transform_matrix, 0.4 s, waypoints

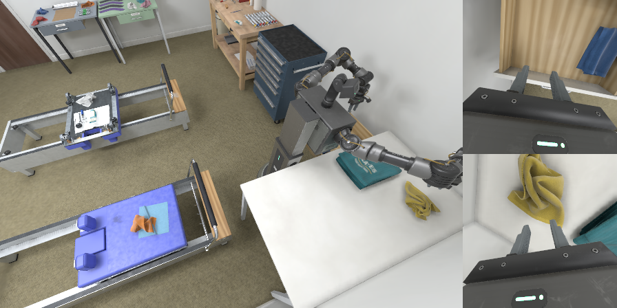R 494 -626 976, 14 -14 -98, -70 69 -20, 40. L 546 119 912, 1 -16 -99, -100 0 -1, 43. Base. Camera -799 -627 2081, 18 51 -84, 93 -36 -2
right matrix: -0.700 -0.700 0.140 0.494 -0.714 0.686 -0.142 -0.626 0.004 -0.199 -0.980 0.976; gripper: 0.040
left matrix: -0.004 -1.000 0.007 0.546 -0.987 0.003 -0.161 0.119 0.161 -0.008 -0.987 0.912; gripper: 0.043
base: 0.000 0.000 0.000

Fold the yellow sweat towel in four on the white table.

right matrix: -0.378 -0.921 0.091 0.532 -0.895 0.338 -0.293 -0.695 0.239 -0.192 -0.952 0.939
left matrix: -0.005 -1.000 0.006 0.547 -0.987 0.004 -0.161 0.120 0.161 -0.007 -0.987 0.911
